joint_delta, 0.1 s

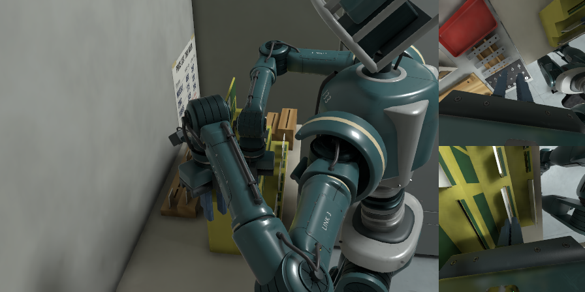R joints 91 -4 -98 103 89 -82 -2, 286 102 161, 0 0 -100, -94 -34 0, 2. L joints 94 102 -57 135 117 -116 -167, 221 383 350, 0 0 -100, -43 -90 0, 20. Torso joints 487. Base. Camera -130 909 922, 44 -70 -56, -86 -50 -6

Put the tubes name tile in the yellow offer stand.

R500500500500500500500518 B500500500
